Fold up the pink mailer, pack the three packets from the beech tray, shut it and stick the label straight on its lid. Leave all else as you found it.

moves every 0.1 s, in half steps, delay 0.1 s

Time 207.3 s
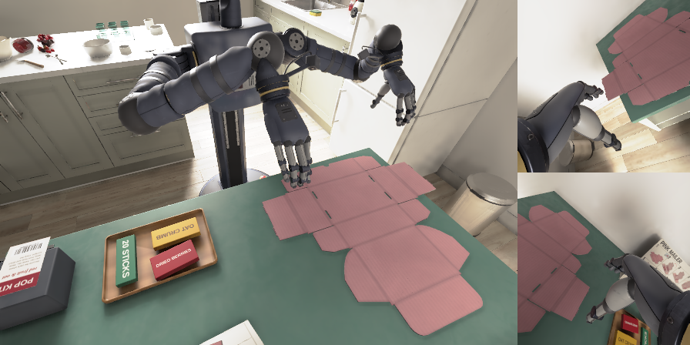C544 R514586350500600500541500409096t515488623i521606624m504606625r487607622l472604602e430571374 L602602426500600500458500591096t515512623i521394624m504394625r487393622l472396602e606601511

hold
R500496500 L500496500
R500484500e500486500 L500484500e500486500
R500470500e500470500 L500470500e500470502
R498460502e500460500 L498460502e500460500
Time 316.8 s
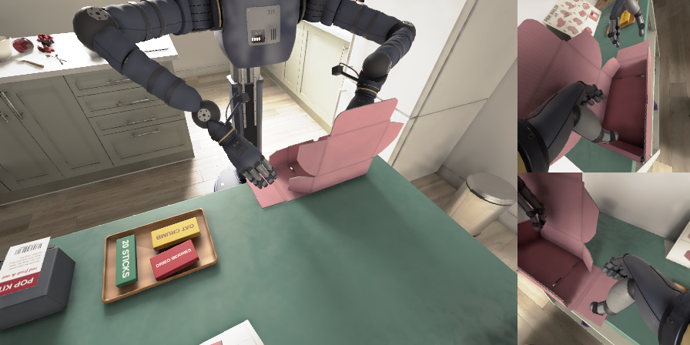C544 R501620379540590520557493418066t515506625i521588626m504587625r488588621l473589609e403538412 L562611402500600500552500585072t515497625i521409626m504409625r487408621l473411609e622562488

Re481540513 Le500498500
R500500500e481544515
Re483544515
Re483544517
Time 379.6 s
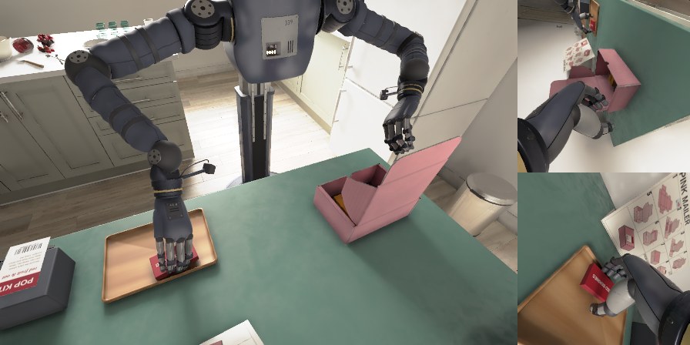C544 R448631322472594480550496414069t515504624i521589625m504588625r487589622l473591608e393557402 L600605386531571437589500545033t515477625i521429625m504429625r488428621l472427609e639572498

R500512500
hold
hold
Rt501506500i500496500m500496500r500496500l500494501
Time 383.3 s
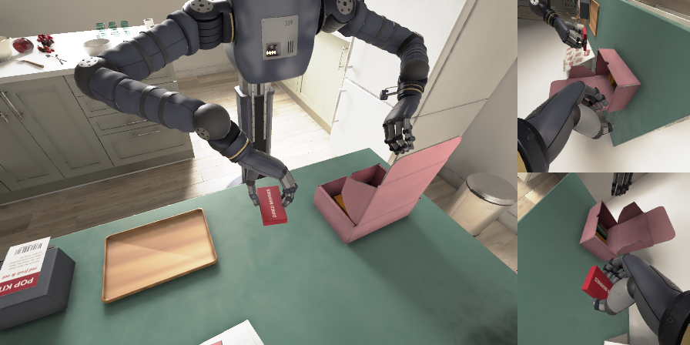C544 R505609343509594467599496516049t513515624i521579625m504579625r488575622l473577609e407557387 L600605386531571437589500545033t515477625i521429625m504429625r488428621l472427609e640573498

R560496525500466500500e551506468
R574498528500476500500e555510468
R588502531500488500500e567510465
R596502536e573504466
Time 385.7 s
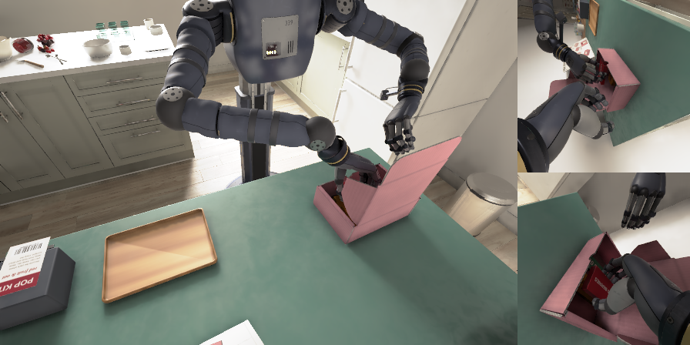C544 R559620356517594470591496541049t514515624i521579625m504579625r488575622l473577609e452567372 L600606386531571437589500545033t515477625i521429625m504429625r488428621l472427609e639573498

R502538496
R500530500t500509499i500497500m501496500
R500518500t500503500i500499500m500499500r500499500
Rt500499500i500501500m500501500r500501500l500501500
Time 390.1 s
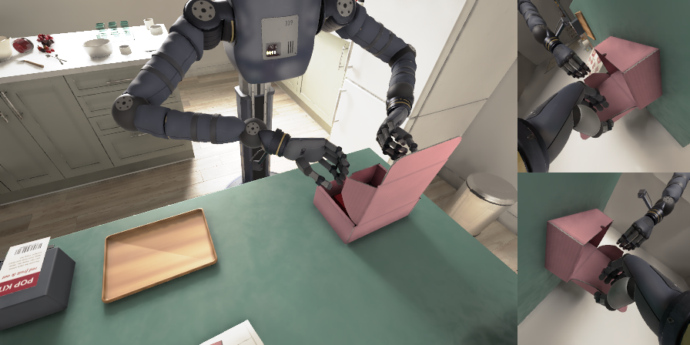C544 R540600348552518417583512555024t515527624i521567625m504566625r488567622l473570609e418578388 L594600372528518406596488526025t515474625i521433625m504433625r488432621l472430609e635582496

R507500489 L505502488500502500500
R516500479 L508502475500504500500
R520502473 L511500467500506500500
R520502473 L510500469500506500500
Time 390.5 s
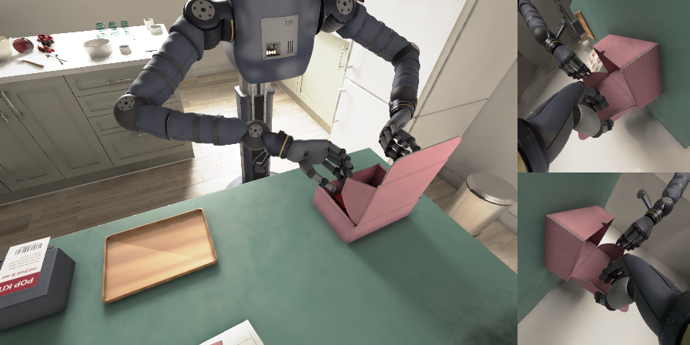C544 R542600345552518417583512555024t515527624i521567625m504566625r488567622l473570609e420578386 L595600369526518405596488524025t515474625i521433625m504433625r488432621l472430609e637580493

R520500475 L510500471500504500500
R518500479500502500500 L510500473500504500500
R511498487 L505500484
R502500494 L502500496
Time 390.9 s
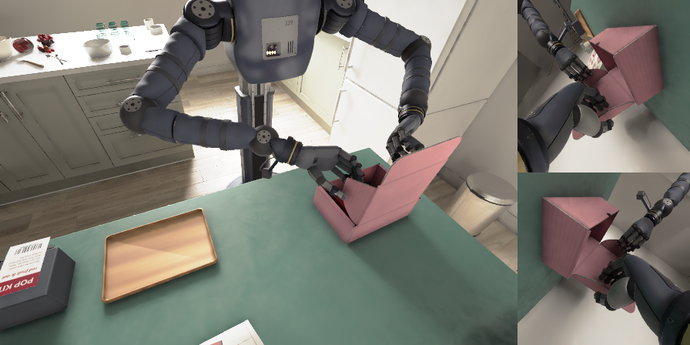C544 R547600340552518416583512554024t515527624i521567625m504566625r488567622l473570609e425577383 L597600362522517404597488521025t515474625i521433625m504433625r488432621l472430609e639572485

hold
Rt500503500i500496500m500497500r500495500l500496500 Lt500495500i500504500m500505500r500504500l500504500
Rt500504500m500496500l500495500 Lt500494500i500505500r500505500l500505500
Rt500504500i500495500m500496500r500494500l500495500 Lt500494500i500505500m500505500r500505500l500505500
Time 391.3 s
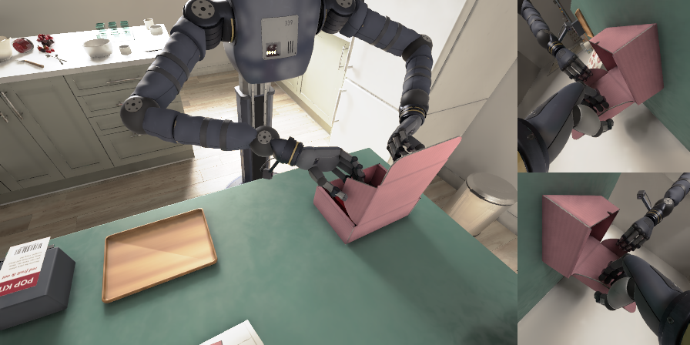C544 R547600340551518416583512554021t515528624i521565625m504565625r488565622l473567609e425577383 L597600362522518404597488520021t515471625i521435625m504436626r488435622l472433609e640571484

Rt500504500i500495500m500496500r500494500l500495500 Lt500495500i500505500m500505500r500505500l500505500
Rt500503500i500495500m500496500r500494500l500495500 Lt500495500i500505500m500505500r500505500l500505500
Rt500503500i500495500m500496500r500494500l500495500 Lt500495500i500505500m500506500r500505500l500505500
Rt500504500i500495500m500496500r500494500l500495500 Lt500495500i500506500m500506500r500505500l500505500
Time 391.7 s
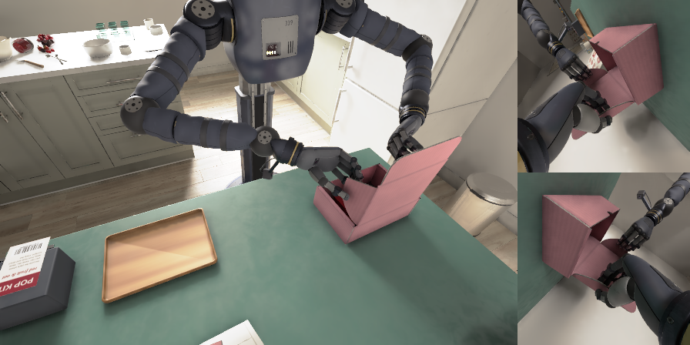C544 R547600340551518416583512554011t515533624i521559625m504560625r487557622l473561609e425577383 L597600362522518404597488520007t515464625i521442626m504442626r488441622l472439609e640571484

Ri500495500m500496500r500494500l500495500 Lt500495500i500506500m500506500r500505500l500505500
Rt500504500i500495500m500496500l500495500 Lt499494500i500506500m500505500r500505500l500505500
Rt500504500i500495500m500496500l500496500 Lt500494498i500503499m500501499r500506500l500506500
Rt500499500i500499499m500496500 Lt501488495i499505497m500501498
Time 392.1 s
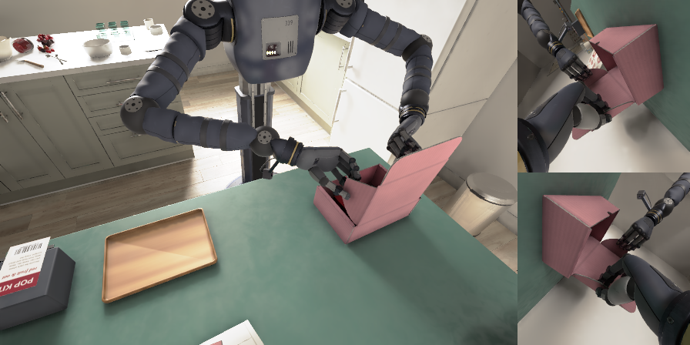C544 R547600340551518416583512554002t515537624i521553626m504555625r487551622l472555609e425577383 L597600362522518404597488520000t515462626i521446627m504447626r487447622l472446609e640571484

Rt500503499i500497499m500501500r500497500l500496500 Lt502484493i499507496m500502497
Rt500509497i499494497m500500499 Lr500502499l501501500
Rt501516495i499495498m500499499 Lt501484494i499509496m500505498r501503499l501502500
Rt501518494i500495498m500498499 L496500500t501485495i499510497m500505499
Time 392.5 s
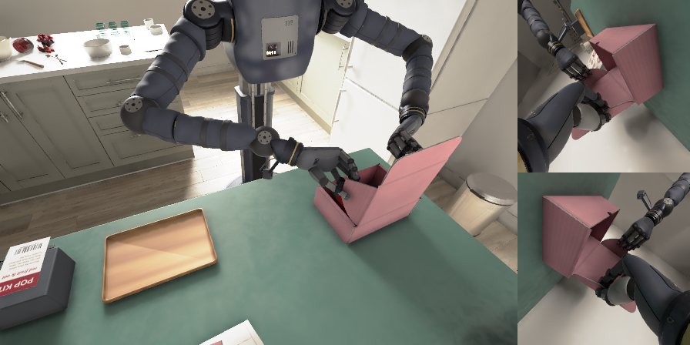C544 R547600340551518416583512554001t515536625i521550625m504553624r487548622l472551609e425577383 L597600362522518404597488520000t516460624i521446626m504447625r487450622l472449609e640571484

R506500504498508500500i500494497m500497499r500499499l500499500 L484498497500494500500
R511500507498518500500 L484498497500486500500e457596515
R513500509500522500500r500499500l500499500 L492500497500480500500
R511504513500520500500 L490500497500478500500
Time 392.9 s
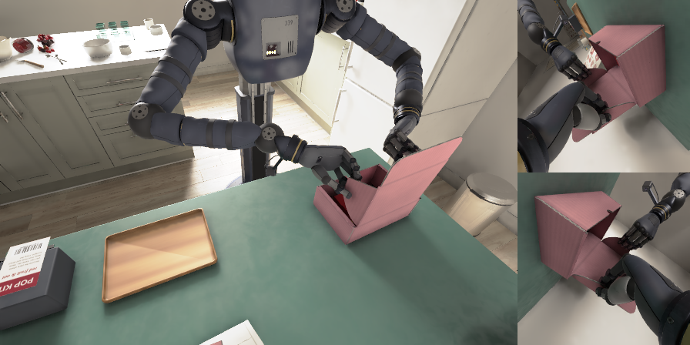C544 R548600340544517412588512546000t515537624i521550625m504550623r487548622l472550609e427582385 L594600361529518406596488527000t515460625i521446626m503448625r488450622l473451609e635582485

R504514522496514500500 L484502495498472500500
R494524528494508498500r501498499 L482506503498474500500
R488536531494504498500 L483514517496486498500
R486544531494500498500 L486524527492496497500
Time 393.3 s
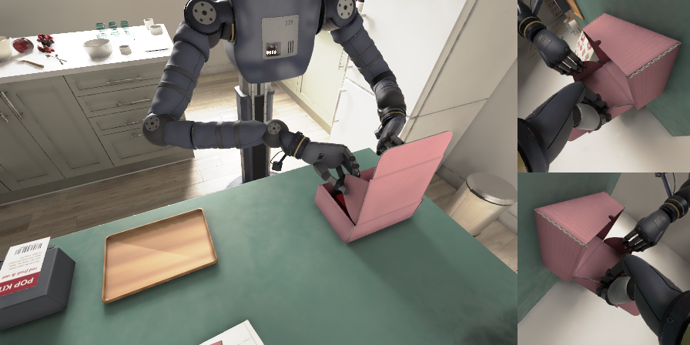C544 R548603345536514408592512537000t514537624i521550625m504550623r488547622l472549609e431592390 L592602362545517412589488543000t516461625i521447626m504448625r488450622l473451609e620602486

R490550527492498497500 L490532527492500497500
R494546522t505516494 L490536523494502498500
R495530510 L490538519494502498500
R496514502500500502500 L493532513494500498500
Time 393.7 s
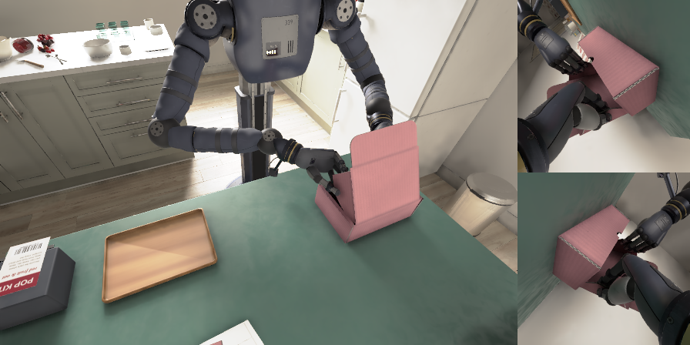C544 R546610350537509407592512537000t513537624i521550625m504550623r488548622l472549609e429601399 L590609368545511411589488544000t516460625i521447626m504449625r488451622l473451609e615607494

L495518508t499484494i500509496m501502499
hold
hold
Rt504513496i499495498r500499499
Rt501505499i500498500
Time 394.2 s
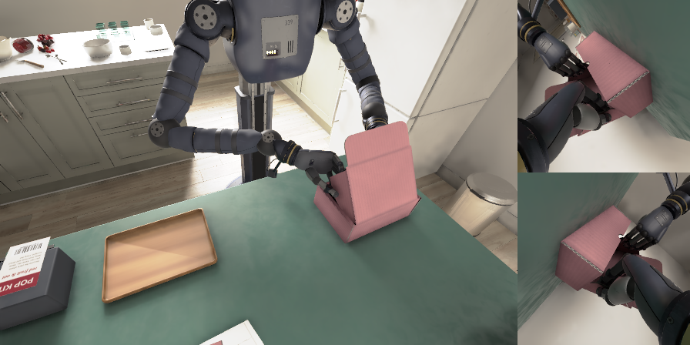C544 R546611350536509407592513537000t514537624i521551626m504550624r488548622l472549609e428602400 L589611369545508411589488544000t515460625i521447626m504448625r488451622l473451609e612610497

Rt500499500i500501500m500501500r500501500l500501500
Rt500498500i500502501m500502500r500502500l500502500
Rt500497500i500504501m500504500r500503500l500504500
Rt500496499i500505500m500505500r500504500l500505500
Rt500491500i500516500m500511501r501513500l499518500
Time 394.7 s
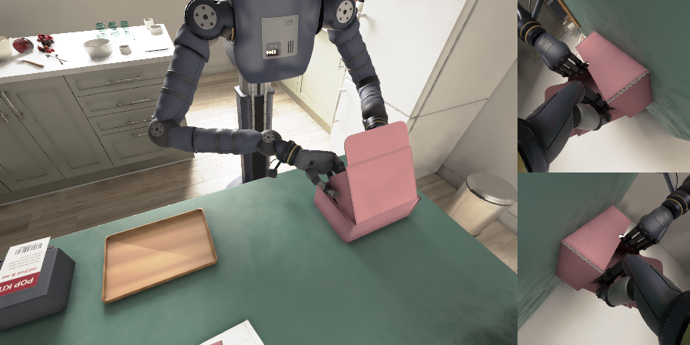C544 R546612350536509407592513537004t514534624i521552626m504553623r488551622l473552609e428601400 L589611369545508411589488544000t515460625i521447626m504448625r488451622l473451609e612610497

Rt501494500i500518499m500510501r500511500l500515500
Rt501497500i500510497m500508501 Lt501484494r500502499
Ri500503499r499506500
R500500504i500499500m500502501l500501500
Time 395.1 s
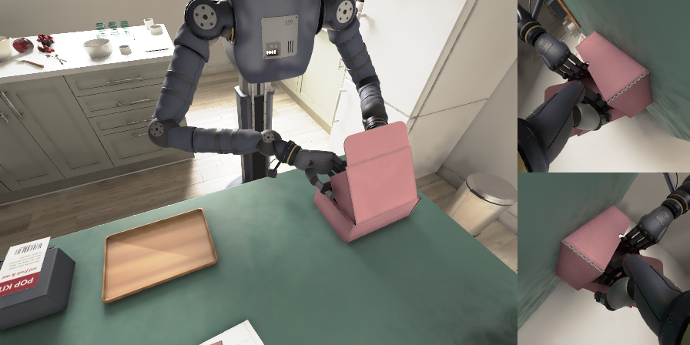C544 R546612350536509407592513537023t515527624i521567625m504565625r488562622l473568609e428601400 L589611369545508411589488544000t515460625i521447626m504448625r488451622l473451609e612610497

R490498527
R478496552i500499500r500501500
R471492566
R467488564502500498500t500496500i500504500m500504500r500504500l500504500e462500527
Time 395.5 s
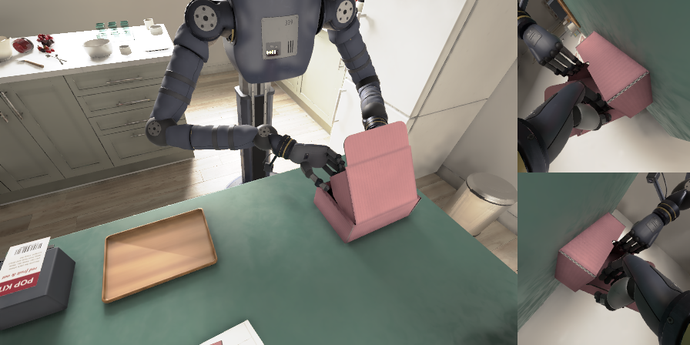C544 R542611358537509407592513537023t515527624i521566625m504566625r487566622l473568609e425602403 L589611369545508411589488544000t515460625i521447626m504448625r488451622l473451609e612610497

R461484535512508495500
R456482505523516492500
R455482490529518492500
R453482486531518492500t500496500i500503500m500504500r500504500l500504500 Lt502484494m500502500
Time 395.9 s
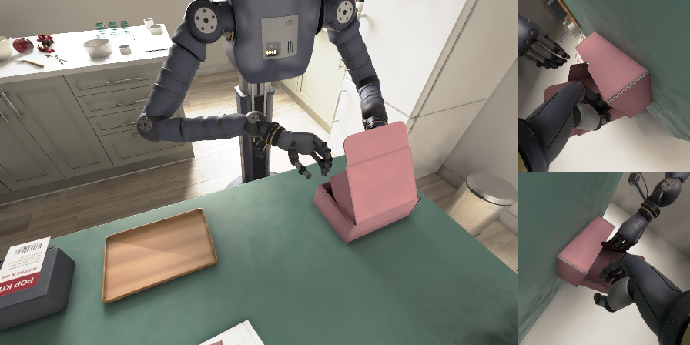C544 R533608363530519406595504531031t515524624i521570625m504570625r487570622l473572609e418601408 L589611369545508411589488544000t515460625i521447626m504448625r488451622l473451609e612610497

R460478479531520492500t500492500i500508500m500508500r500508500l500508500
R468474471532520497500i500507500
R475470464532518499500
R475468462532518501500
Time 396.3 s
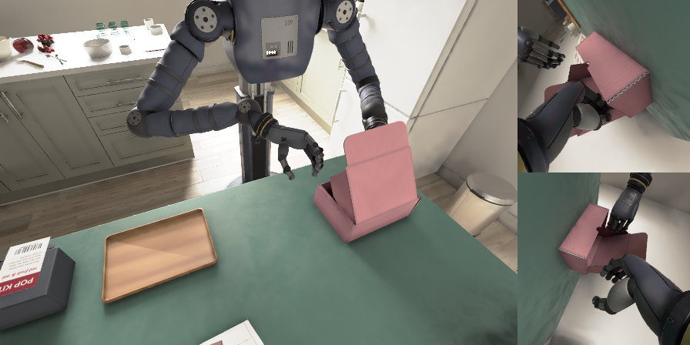C544 R524603358518541410598495517045t515517624i521577625m504577625r487577622l473579609e414596405 L589611369545508411589488544000t516460625i521447626m504448626r488451622l473451609e612610497

R475466462532518501500
R479466462532518501500t500497500i500503500m500503500r500503500l500503500
R495460461532518497500t500492500i500508500m500508500r500508500l500508500
R517452463531518492500
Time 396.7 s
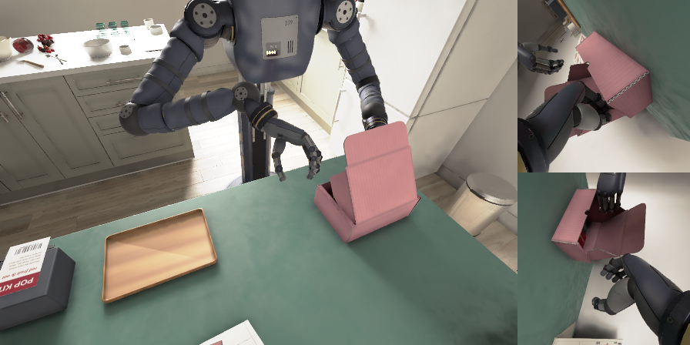C544 R518597350506562422600493502050t515514624i521579625m504580625r487579622l473582609e415588396 L589611369545508411589488544000t516460625i521447626m504448626r488451622l473451609e612610497

R527448462529518492500
R527450462531518490500
R525450462531520490500
R525450464529520490500t500498500i500502500m500502500r500503500l500502500
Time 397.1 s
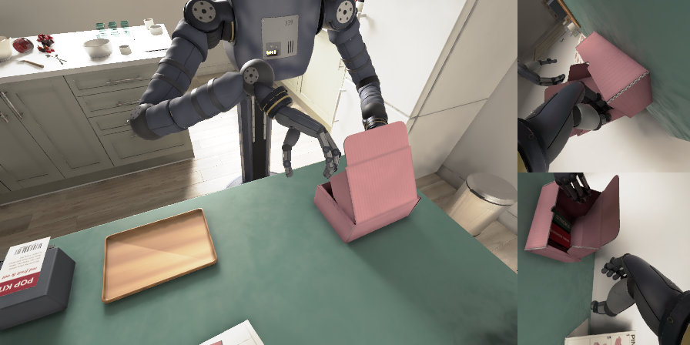C544 R524586342501578438598488485062t515508624i521585625m504586625r487586622l473588609e427584386 L589611369545508411589488544000t516460625i521447626m504448626r488451622l473451609e612610497

R534460475529520490500t500490500i500510500m500510500r500511500l500508497
R545472485529522492500t501484500i500516500m500518500r500519500l499514494
R553480494527522494500t500483499i500514500m500517500r501514500l499514494
R554486498527522494500r501508499
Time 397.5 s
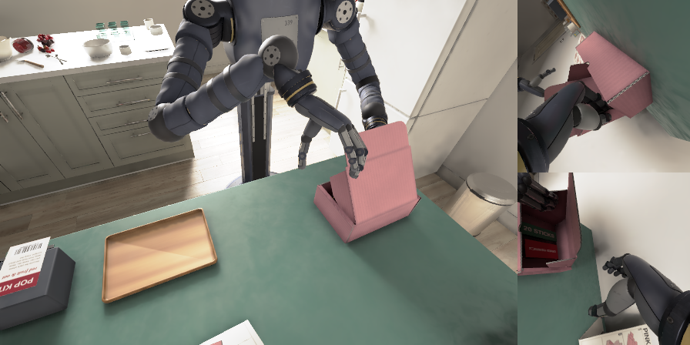C544 R532578338497591458593487466089t515495624i521599626m504600626r487601622l472599605e442580379 L589611369545508411589488544000t516460625i521446626m504448626r488451622l473451609e612610497

R554486498527522492500i500504499r500504500
R554486496527522492500r500503500
R552486496527522492500
R552486496529522492500
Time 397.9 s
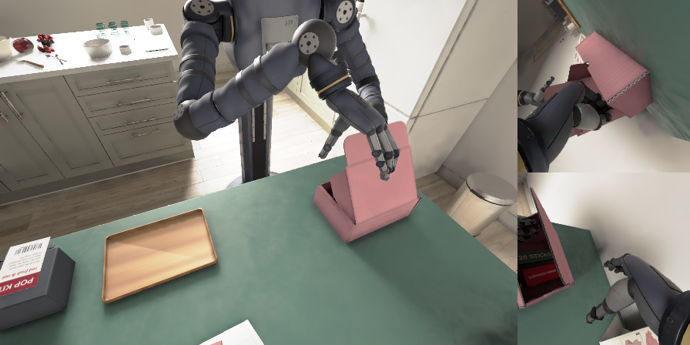C544 R544576339497598479585492449096t515488623i521605624m504606626r488607622l472603603e459576376 L589611369545508411589488544000t516460625i521446626m504448626r488451622l473451609e612610497

R552488498529524494500
R554488500525522494500e552466496
R559494511514514495500e539464495
R562502525e538478501
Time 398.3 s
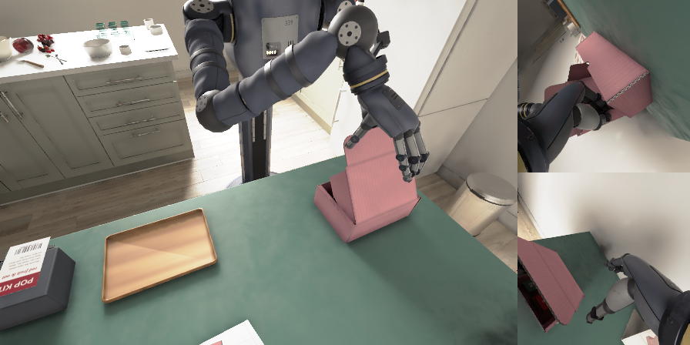C544 R556573340499600499575500434096t515488623i521605624m504606626r488607622l472603603e473570375 L589611369545508411589488544000t516460625i521447626m504448626r488451622l473451609e612610497

R566506533
R567506535
R567506535
R562506533
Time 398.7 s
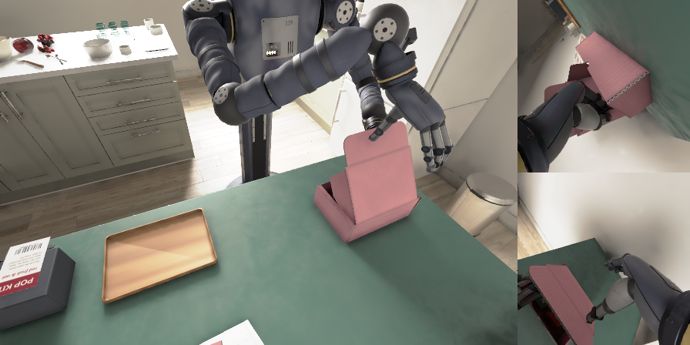C544 R571574347500600500575500434096t515488623i521605624m504606626r488607622l472603603e483566376 L589611369545508411589488544000t516460625i521446626m504448626r488451622l473451609e612610497

R539504519
R513502507
hold
hold
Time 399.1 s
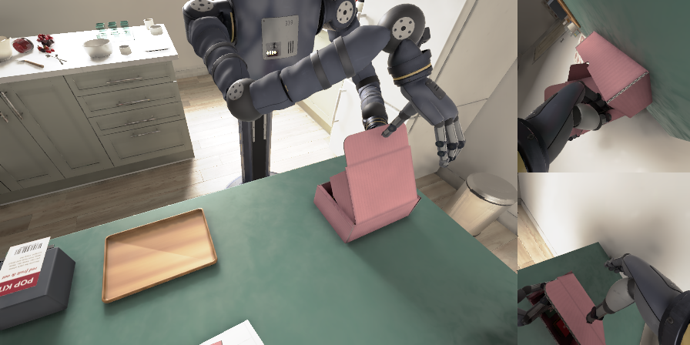C544 R578575351500600500575500434096t515488623i521605624m504606626r488607622l472603603e490565379 L589611369545508411589488544000t516460625i521446626m504448626r488451622l473451609e612610497

hold
hold
R498504506
R495510512
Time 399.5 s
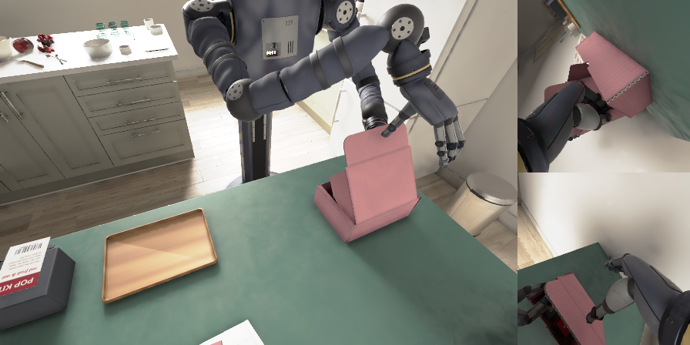C544 R578575351500600499575500434096t515488623i521605624m504606626r488607622l472603603e490565379 L589611369545508411589488544000t516460625i521446626m504448626r488451622l473451609e612610497

R493514513
R493512513502498500500 Lt501488496i499507498m500502499r500501500
R495506508 Lt500496499i500502500m500501500
R498502502500500500500 Lt500501500i500499500m500499500r500499500l500499500
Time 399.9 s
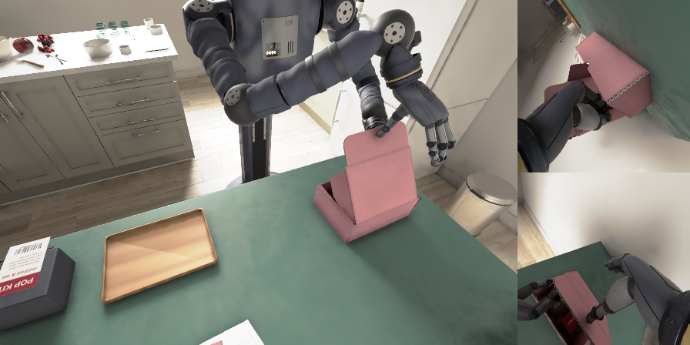C544 R577577354500600500575500434096t515488623i521605624m504606626r488607622l472603603e489568379 L589611369545508411589488544000t516461625i521446626m504448626r487451622l473451609e612610497

Lt500502500i500498500m500498500r500498500l500497500
Lt500503500i500496500m500496500r500496500l500496500
R500500500 Lt500503500i500495500m500495500r500495500l500495500
Rt501499500 Lt500511499i500489499m500488499r500485500l500485500
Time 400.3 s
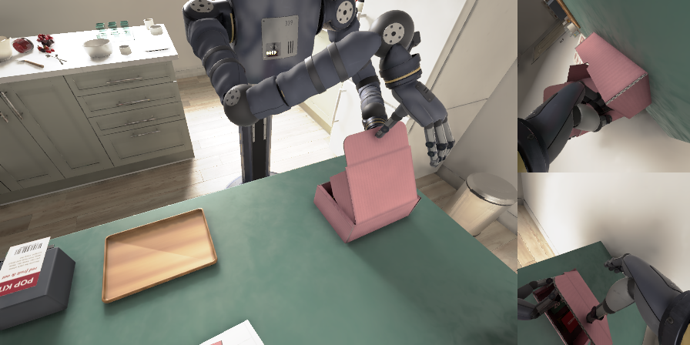C544 R577578354500600500575500434096t515488623i521605624m504606626r488607622l472603603e488569379 L589612369545509411589488544005t515464625i521443626m504445626r487448622l473448609e612610497

Lt500510499i500492500
Lt500506500i500495500r500491500
Lt500501500l500495500
L498500504t500499500l500498500
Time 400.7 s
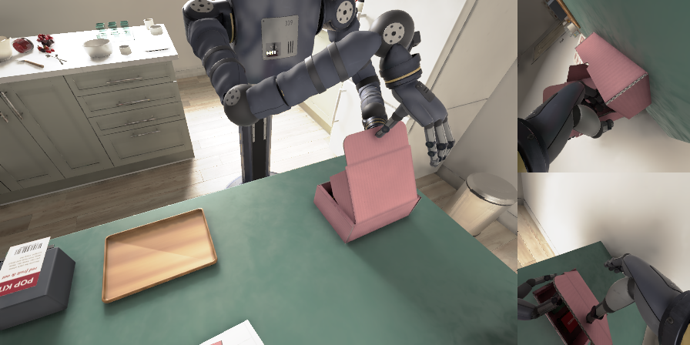C544 R577578354500600500575500434096t515488623i521605624m504606626r488607622l472603603e488568379 L589612369545509411589488544024t515474625i521435626m504434625r487434622l473434609e612610497

L488498529
L476496556t500499500
L472492570
L483490569500500502500t500503500i500497500m500497501r500497500l500497500
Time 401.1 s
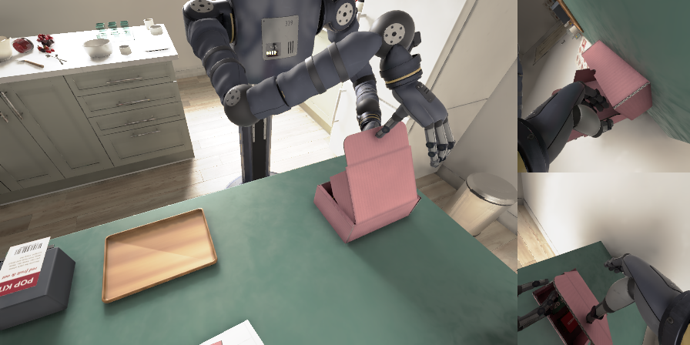C544 R577578354500600500575500434096t515488623i521605624m504606626r488607622l472603603e489568379 L585611377545509411589488544023t515472625i521435626m504434625r487434622l473432609e610610503

Rt501499500 L520488558503494512500t500503500
L559486545508490525500t500503500i500497500m500497500r500497500l500496500e524464552
L580486528516492525500t500507500i500493500m500493500r500493500l500492500e560436533
L585486515520498522500t500503500i500497500m500498500r500497500l500497500e588410509
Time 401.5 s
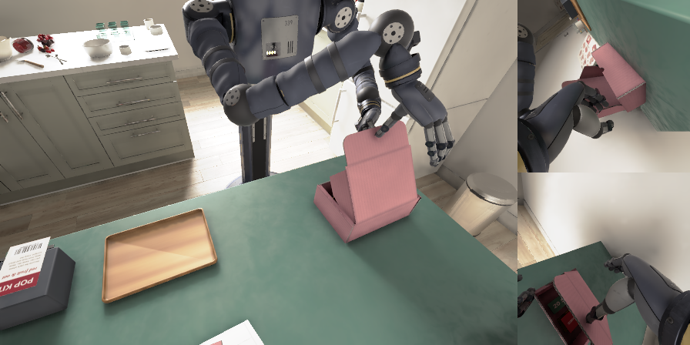C544 R576577354500600500575500434096t515488623i521605624m504606626r488607622l472603603e489568379 L592609390547519414588497547030t515476625i521431626m504430626r487430622l473428609e611606517

L581488494525502520500t500509500i500491500m500491500r500491500l500492500e602388480
L572492476529506516500t500513500i500487500m500487500r500488500l500490500e598380456
L558494456529506512500r500488500e569408437
L542496445527504512500t500502500i500498500m500498500r500498500l500495500e538454429
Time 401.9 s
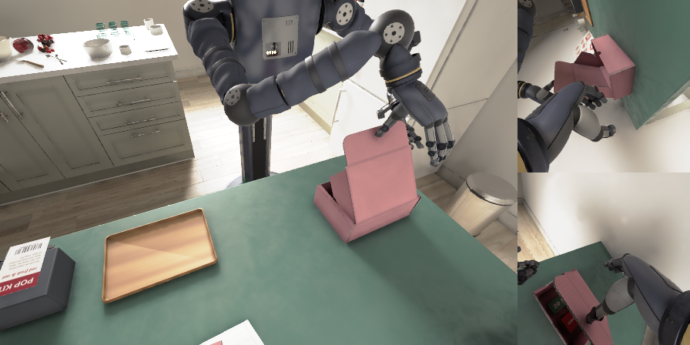C544 R577578354500600500575500434096t515487623i521605624m504606626r488607622l472603603e488568379 L609608387541541419589499545055t515488625i521418626m504418626r487418622l473416609e632582513

R495508508 L533498436527506514500t500503500i500498500m500498500r500497499l500496500e518488423
R490518521 L530498428529508514500t500507500i500493500m500494500r500493500l500495499
R488524527 L523498418529506514500
R488526527 L513502407531502514500r500496500l500497499
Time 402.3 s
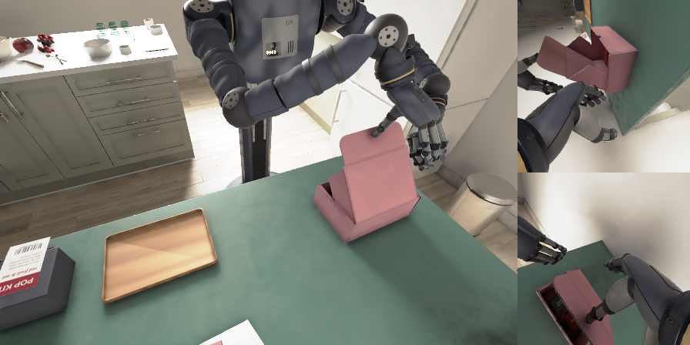C544 R575580357500600500575500434096t515487623i521605624m504606626r488607622l472603603e487570379 L617608373533562428591499541067t515494625i521412626m504412626r487411622l473410609e638577496

R488528525 L508506400531500514500l500497499
R488530525t500501500 L508508400531500514500
R488530525 L488510417531498514500l500499500
R490530525 L457514438531496514500
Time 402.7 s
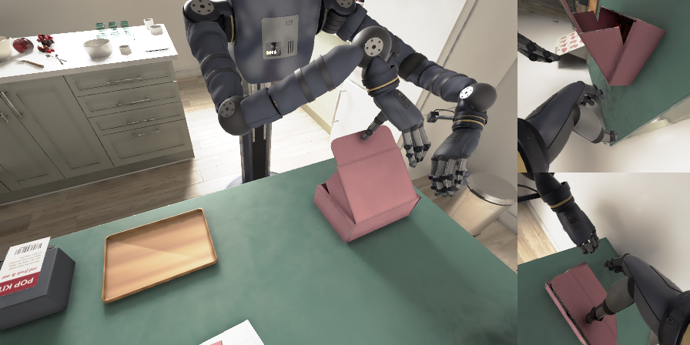C544 R573586363500600500575500434096t515488623i521605624m504606626r488607622l472603603e484576380 L618611352523580445592501540072t515497625i521409626m504410626r487409622l472407608e631580466

R490530523 L433518453531496512500
R490532521 L425518458531494512500
R490534519 L423520460529494512500
R493536517 L423522460529494514500
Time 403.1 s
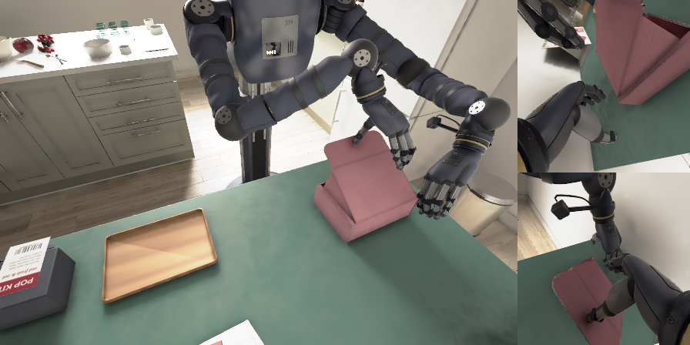C544 R571593368500600500575500434096t515488623i521605624m504606626r488607622l472603603e481582382 L603615342515593467590500543072t515497625i521409626m504410626r487409622l472407608e621577445

R493538515 L436518471523496512500
R493538515 L457510491514498505500
R495538516t500499499 L469508506508498503500
R497540516t500500499e483518507 L473508508506500504500
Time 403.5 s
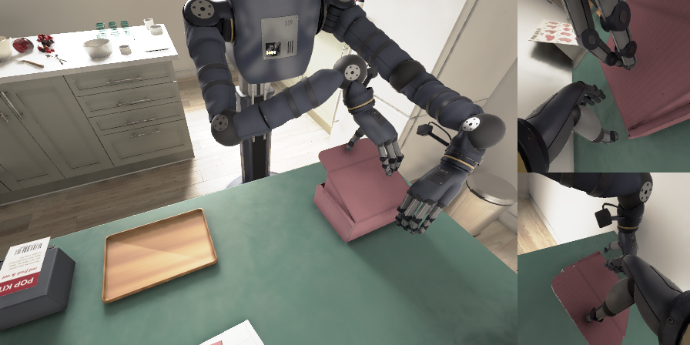C544 R569602371500600500575500434096t515488623i521605624m504606626r488607622l472603603e478587384 L590619337509598482589500545072t515497625i521409626m504410626r487409622l472407608e610575432

R497542514 L473510506506500504500
R495540508t501503501 L471510506506500502500
R496540506t502504502 L478508504506500502500
R496540506
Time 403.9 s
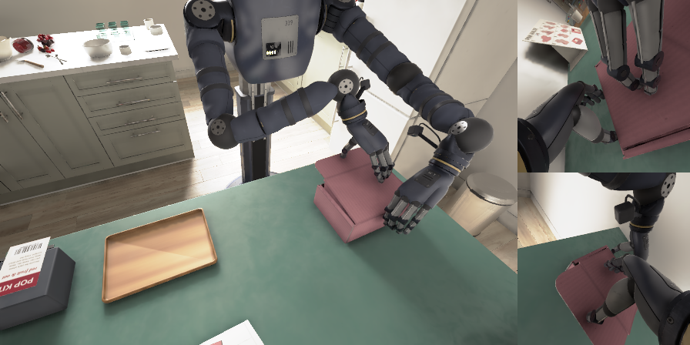C544 R568611373500600500575500434096t515489622i521605624m504606626r488607622l472603603e475591386 L584621339507599487589500545072t515497625i521409626m504410626r487409622l472407608e608576432

R498530504t501503501
R500512502t500499500
Rt499496499
hold
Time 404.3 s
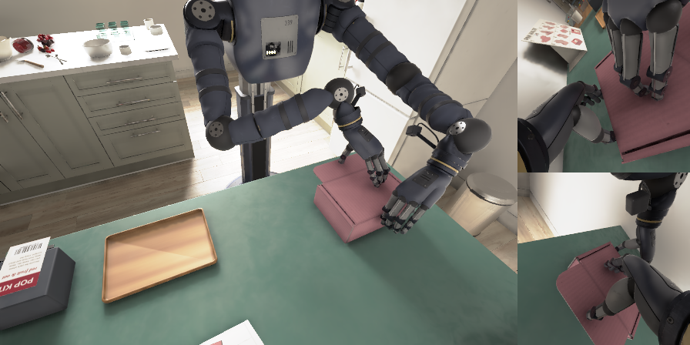C544 R568615374501600499575499434096t516492624i521605624m504607625r488607622l472603603e473594388 L584621339506599488589500545072t515497625i521409626m504410626r487409622l472407608e607576431

Rt499497499
hold
Rt500499500
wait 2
Rm501500500
R500508500500500500500
R500516500493500491500m501500501 L500500498
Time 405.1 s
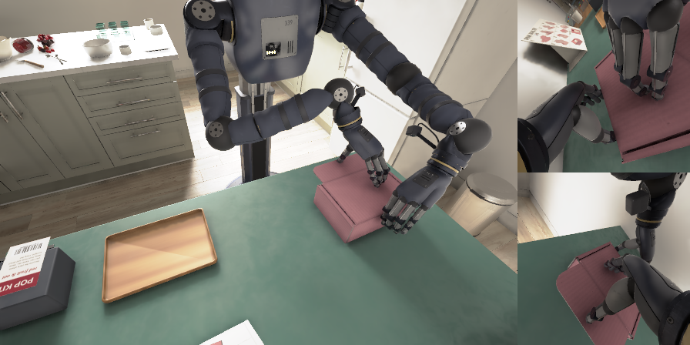C544 R568615374501600499575499434096t515488623i521605624m504607625r488607622l472603603e473594388 L584621339506599488589500545072t515497625i521409626m504410626r487409622l472407608e607576431

R498524498487500483500
R498528496483500481500 L500500498
R498530494481500480500t500502501
R501530488481500480500t500503501
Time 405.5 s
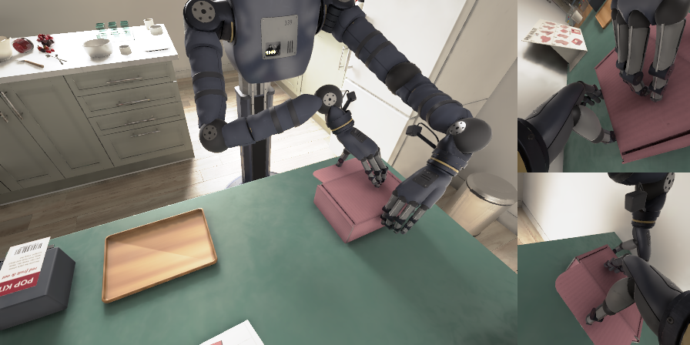C544 R568617374513599489574483435096t515486622i521605624m505606625r488607622l472603603e467599391 L584621339506599488589500545072t515497625i521409626m504410626r487409622l472407608e607576431

R501530484482500478500
R502528478482500478500t501504501
R502524476483500481500t501505502
R503520482489502489500t499508503m499499500
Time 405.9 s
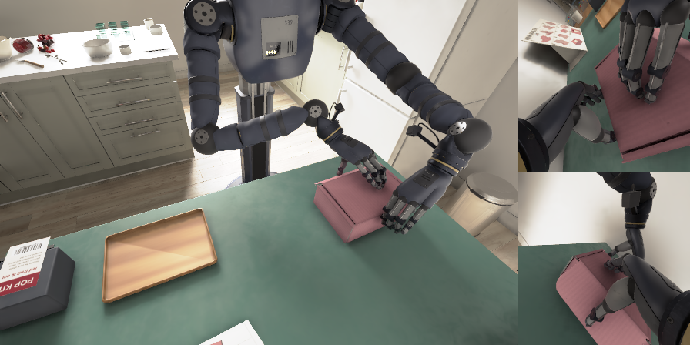C544 R569620371529592475570462439096t516483621i521606624m505607626r488607622l472603603e459604395 L584621339506599488589500545072t515497625i521409626m504410626r487409622l472407608e607576431

R501520488496502498500t498513505
R498514504504500506500t497514505m499498500e498496496 Li500499500
R493508517509500513500t498515505e505492490 Lt501495500i500501500m500501499
R490504527509500511500t498513504m500496501e506496494 Lt501490500i500504500m500502499
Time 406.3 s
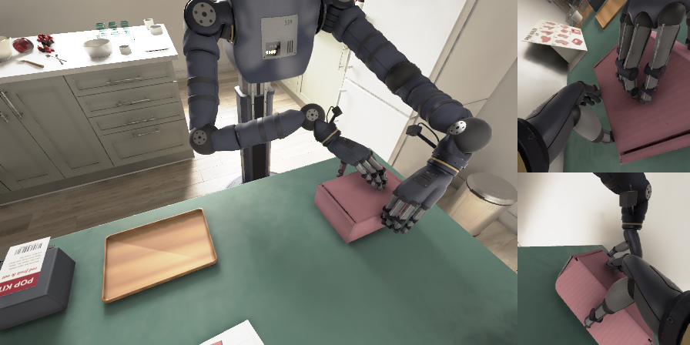C544 R569621371530592474569460439096t516484622i521607624m504609625r488607622l472603603e458605396 L584621339506599488589500545072t514497625i521409626m504410626r487409622l472407608e607576431

R490500531507500509500m500495501e504500500 Lt501490500e506494500
R487500533507500509500m500493501 Lt500495500i500504500
R490502529t501501500i501497501m501493501 Lt500501500i500501500
R493510517498500498500t501498499m501493501 Lt500510500i500496500m500498501
